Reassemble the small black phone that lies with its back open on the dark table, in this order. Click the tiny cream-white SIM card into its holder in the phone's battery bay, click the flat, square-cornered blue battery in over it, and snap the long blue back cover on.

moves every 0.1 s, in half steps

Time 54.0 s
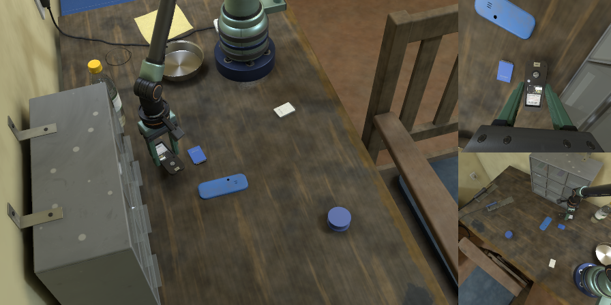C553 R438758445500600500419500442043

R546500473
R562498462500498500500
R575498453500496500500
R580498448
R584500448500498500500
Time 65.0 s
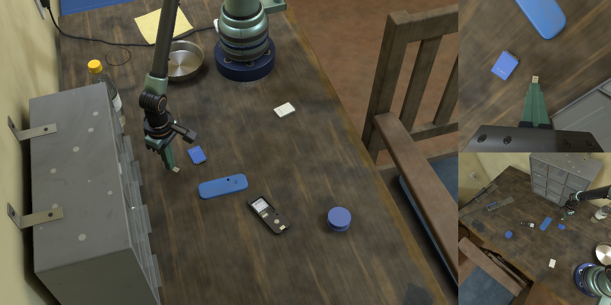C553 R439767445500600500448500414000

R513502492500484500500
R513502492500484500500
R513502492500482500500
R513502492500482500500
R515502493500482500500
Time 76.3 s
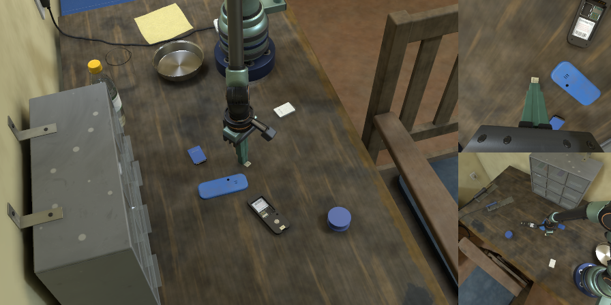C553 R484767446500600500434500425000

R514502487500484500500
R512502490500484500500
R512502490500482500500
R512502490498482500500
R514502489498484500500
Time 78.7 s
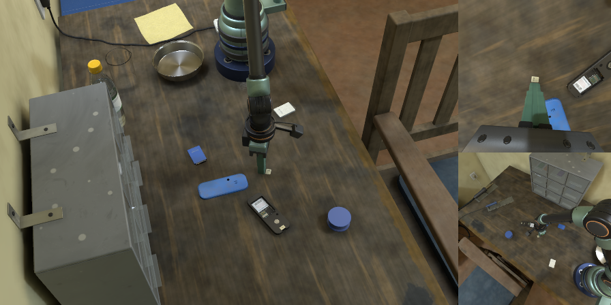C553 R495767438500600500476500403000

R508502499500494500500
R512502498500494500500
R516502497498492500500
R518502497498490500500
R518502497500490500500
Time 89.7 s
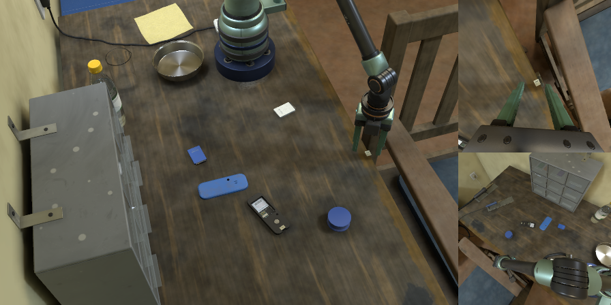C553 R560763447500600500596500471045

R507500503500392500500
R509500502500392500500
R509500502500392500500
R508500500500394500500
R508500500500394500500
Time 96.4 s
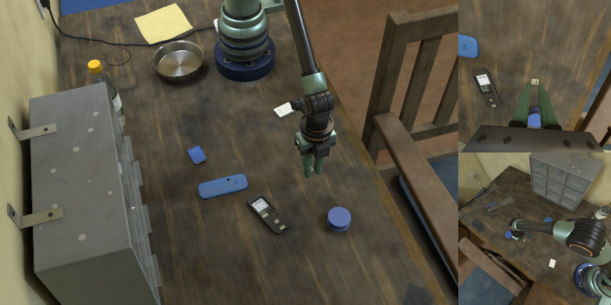C553 R523756426500600500597500525015

R445502468500570500500
R445504468500568500500
R445502468500568500500
R445504468500568500500
R445504468500568500500
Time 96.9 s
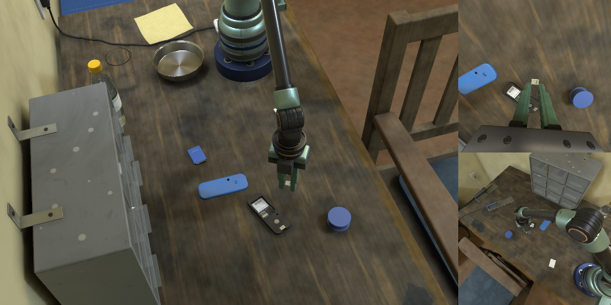C553 R508757418500600500593500462015

R445508468500568500500
R445510468500566500500
R452514470498558500500
R461516477498546500500
R475520486500530500500
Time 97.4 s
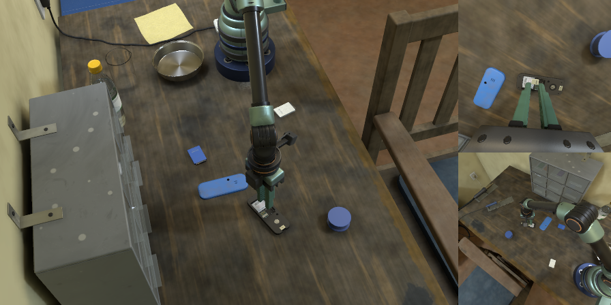C553 R495760411500600500561500421015

R487520494500516500500
R495514497
hold
hold
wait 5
R500504500
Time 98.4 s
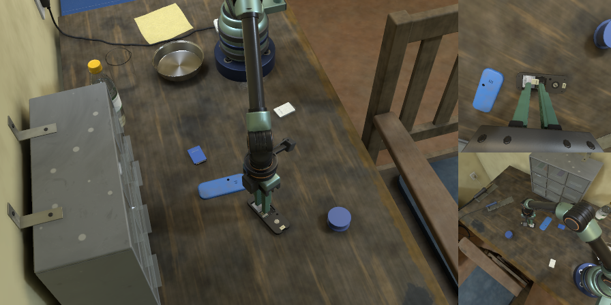C553 R494763410500600500558500419015

R500506500
R500508500500498500500
R500508500
R500508500
R500506500
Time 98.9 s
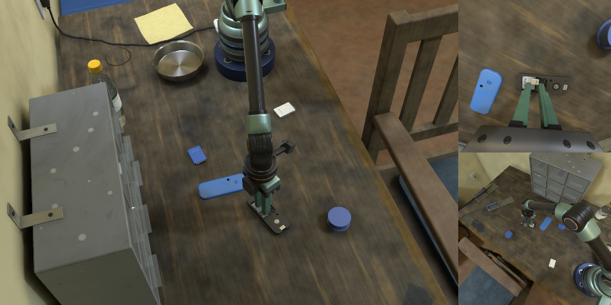C553 R494765410500600500559500419015

R502506500
hold
R500504500
hold
hold
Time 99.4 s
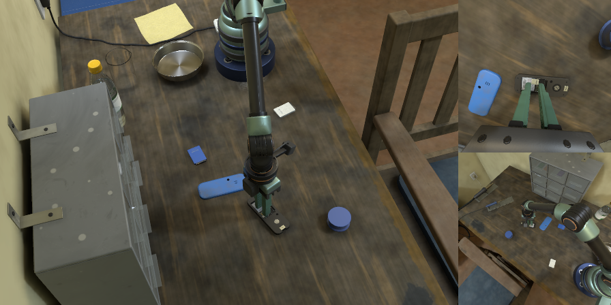C553 R494766410500600500559500419015

R500502500
R500504500
hold
R500500500
hold
hold
hold
hold
hold
R500500500500500500503
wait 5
R500496500
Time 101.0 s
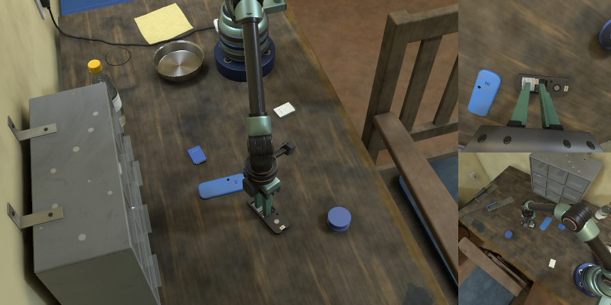C553 R494766410500600500559500419018

R500490500
R500488500
R500490500
R500494500
hold
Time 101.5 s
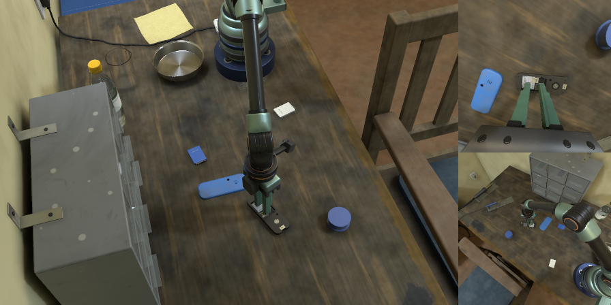C553 R494764410500600500559500419018

hold
R500500500500516500482
R498500502500532500500
R499500506500554500500
R498500509500576500500
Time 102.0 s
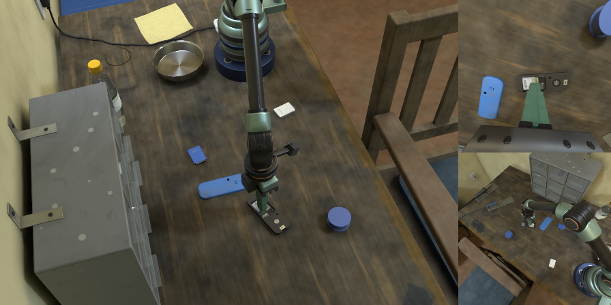C553 R494764411500600500539500408000

R498500511500592500500
R498500511500600500500
R498500511500606500500
R498502511500604500500
R498502511500592500500
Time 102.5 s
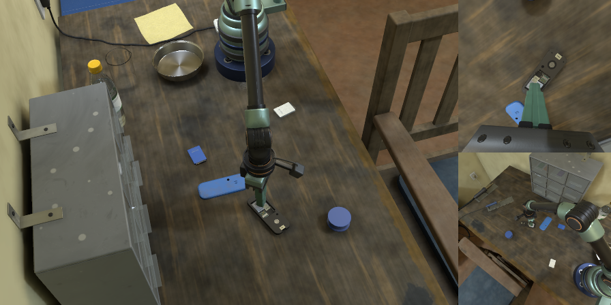C553 R494764413500600500451500413000

R498500509500574500500
R499500506500552500500
R498500502500532500500
R500500502500514500500
R500500500500504500500
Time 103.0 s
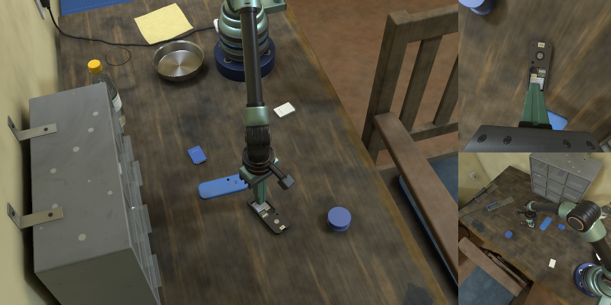C553 R493764415500600500419500441000

R500500500
hold
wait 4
R500502500
R500504500
R500506500
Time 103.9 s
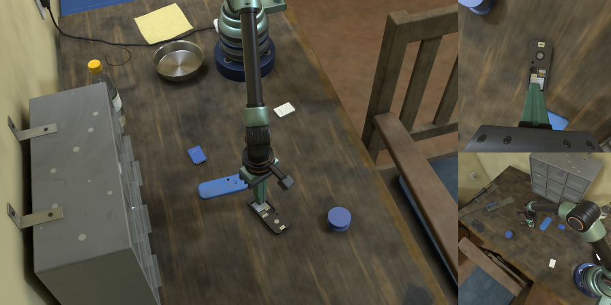C553 R493765415500600500419500441000

R500508500
R500506500
R500504500
hold
R500502500
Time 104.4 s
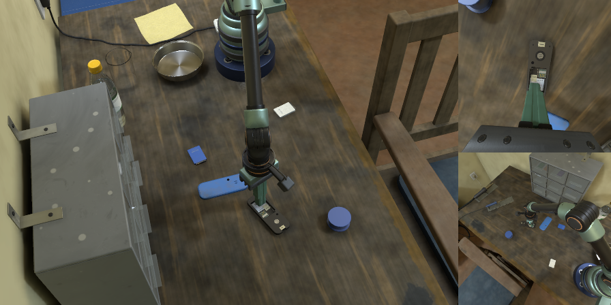C553 R493766415500600500419500441000

R500504500
hold
R500500500
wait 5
R502500500
R504500497
R507500493
R506500491
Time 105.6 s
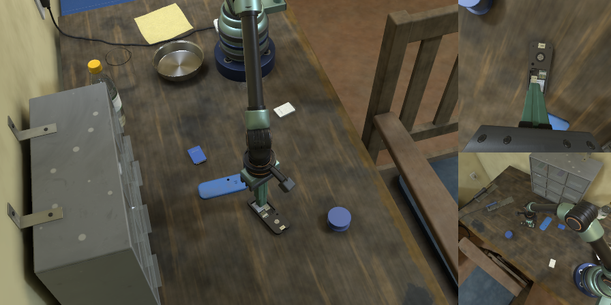C553 R494766414500600500419500441000

R508500490
R508500490
R507500493
R503500495
hold
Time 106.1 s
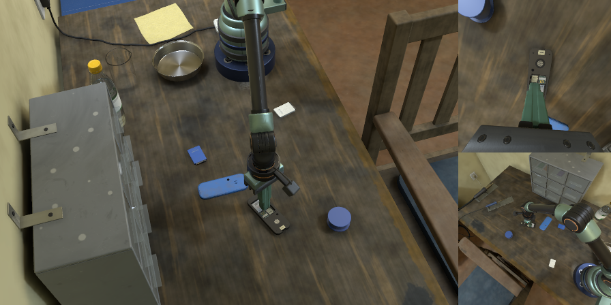C553 R496766412500600500419500441000

hold
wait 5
R500498500
R500496500
R502496498
R505498493
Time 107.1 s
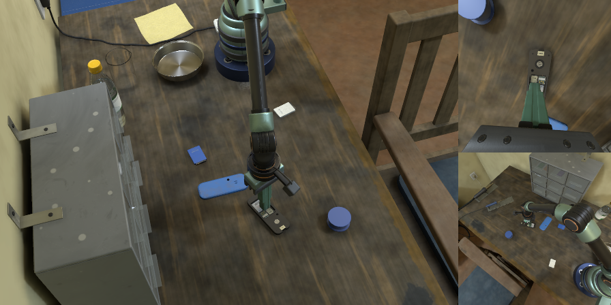C553 R496765412500600500419500441000

R506500491
R506500491
R506498491
R507500493
R505502495
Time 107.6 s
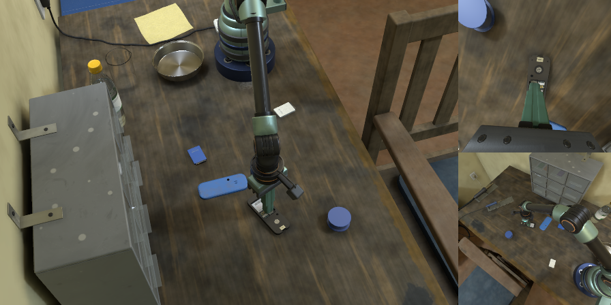C553 R497765409500600500419500441000

R502504498
R500504500
R500504500
hold
R500504500
hold
R500506500
R500500500
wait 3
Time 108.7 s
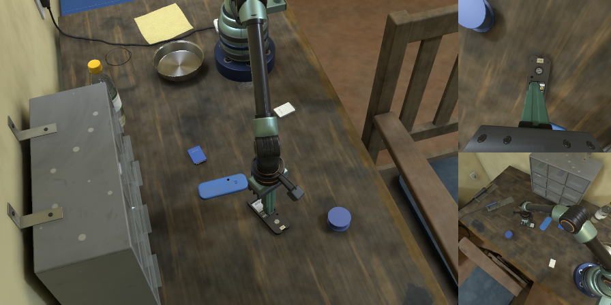C553 R498766409500600500419500441000

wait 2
R500490500
R498482502
R492482512
R485488519
R488494514
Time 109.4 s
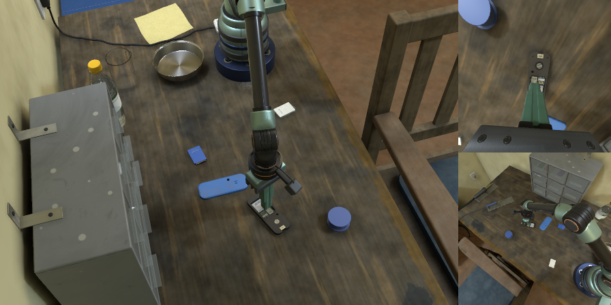C553 R496763411500600500419500441000

hold
hold
hold
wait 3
R510502498504500501513
R520502498508500500500
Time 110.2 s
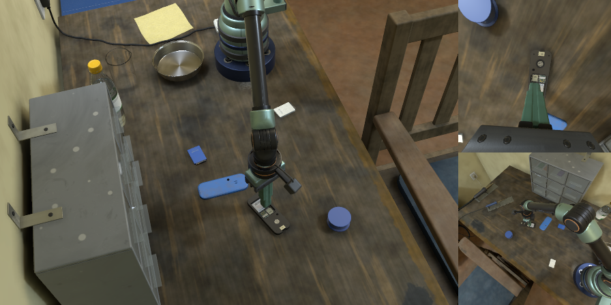C553 R497763412500600502419501441000

R524502500511500502500
R522504500511500502500
R512506500508500500500
R504504499
R500502498500500500500
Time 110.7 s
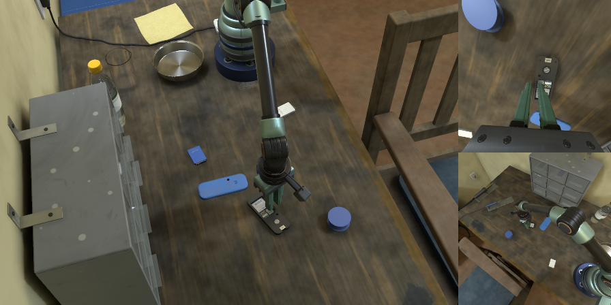C553 R501764412499600509419505442013

hold
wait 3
R500502500
R500504500
R500506500500502500500
R500506500
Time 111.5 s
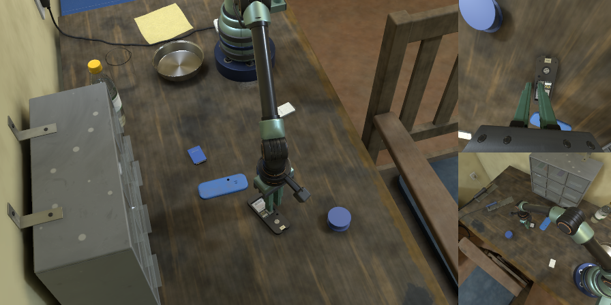C553 R500765412499600509418504442013

R500506500
R500504500
R500504500
hold
R500502500
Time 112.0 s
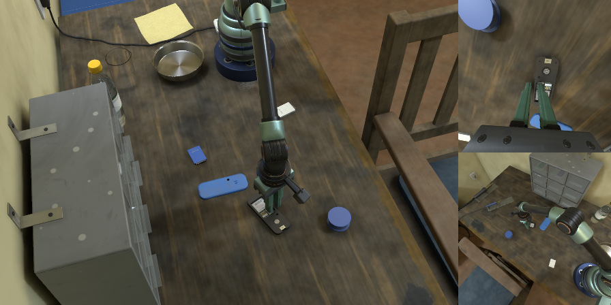C553 R500766412499600509418504442013

R500502500
R500502500
R500504500
hold
R500500500
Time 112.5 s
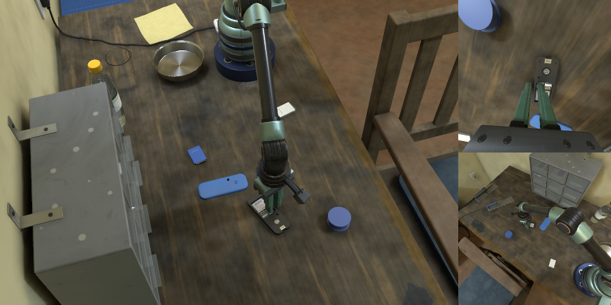C553 R500766412499600509418504442013

hold
hold
hold
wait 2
R500492500
R498482502498500500500
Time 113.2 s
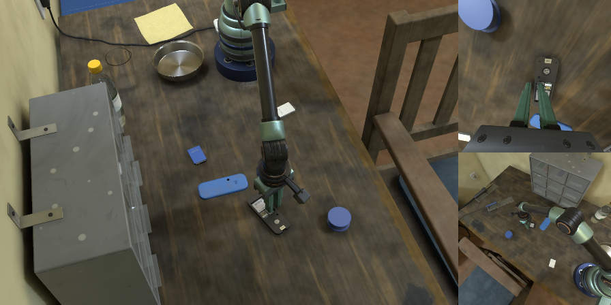C553 R500765412499600509418504442013

R490476512490500500500
R484476521484500499500
R487486517487500498500
R495496507
hold
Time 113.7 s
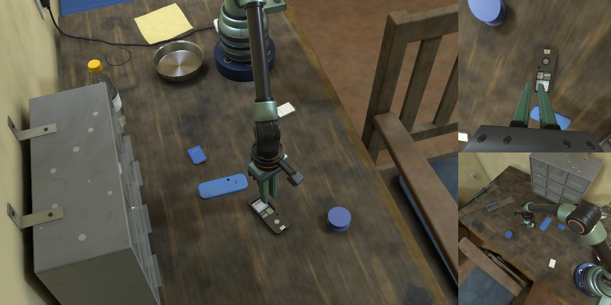C553 R498761415500600500418500442013

hold
hold
R498482502500500500535
R491464508
R468458526500502500500
R442460550500504500500
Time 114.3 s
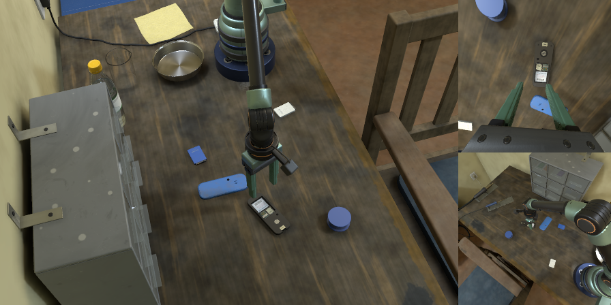C553 R493754419500600500418500443048

R421470568500506500500
R409482578500508500500
R404494583502510500500
R402504585502512500500
R402514585502514500500
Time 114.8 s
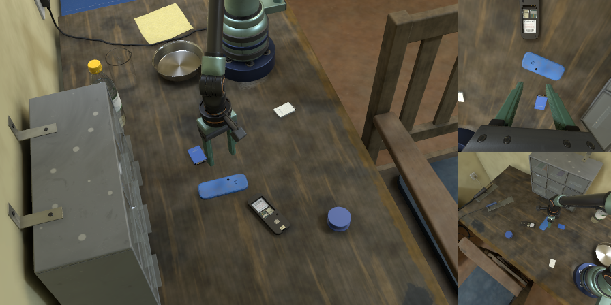C553 R469751440500600499413500450048

R407524580502516500500
R428540562500514500500
R449550544500510500500
R474546523
R490534510
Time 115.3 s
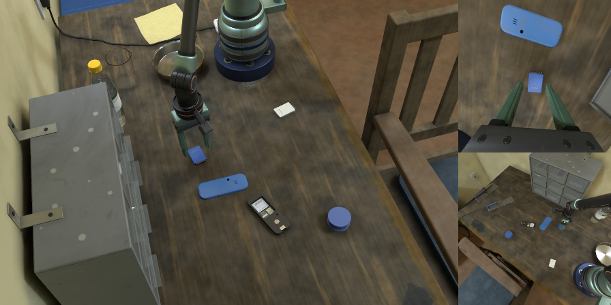C553 R455762453500600500409500458048

R498518502500502500500
hold
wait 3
R500502498
R499506496
R499510496
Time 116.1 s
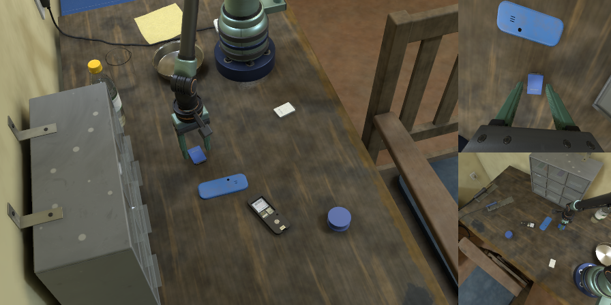C553 R455763453500600500409500459048

R500512498
R500512500
R500508500
R500506500
R500506500
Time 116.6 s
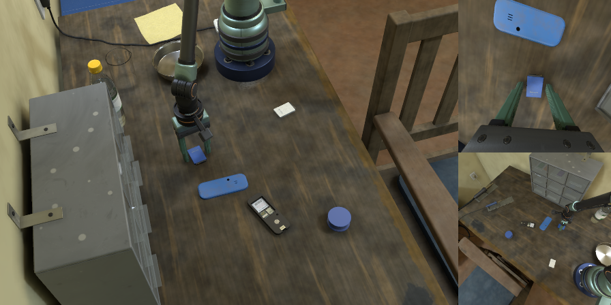C553 R455766453500600500409500459048

hold
R500504500
R500504500
R500500500
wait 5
R500496500
